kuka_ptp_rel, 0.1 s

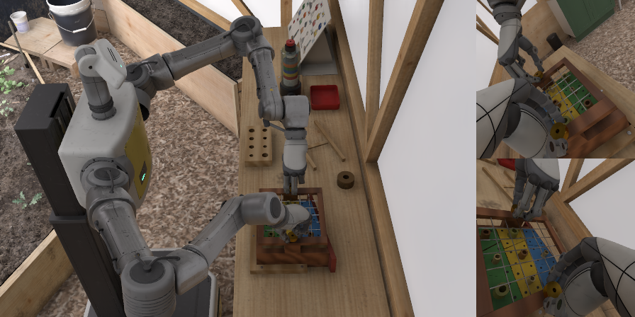R joints 80 85 -84 134 69 -44 40, 561 -236 138, -1 -1 -100, 79 62 -1, 19, tips 16 34 134, 26 69 135, 7 70 135, -11 45 62. L joints 94 45 -83 110 106 -44 -14, 567 -46 138, 1 1 -100, 3 100 1, 19, tips 16 -34 133, 26 -70 135, 6 -68 135, -11 -45 62. Torso joints 647. Base. Camera 517 -1117 1268, -7 73 -69, 100 3 -7

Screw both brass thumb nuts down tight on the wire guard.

R: PTP_REL {A1 -0.48, A2 -2.07, A3 0.62, A4 1.68, A5 -4.77, A6 -8.85, A7 13.68}
R: GRIP(4.7)
L: PTP_REL {A1 -1.20, A2 -3.22, A3 3.36, A4 -5.70, A5 4.79, A6 -8.66, A7 -13.05}
L: GRIP(4.0)
L: SET_ring({ring_x 0.0, ring_y -1.1, ring_z -0.6})
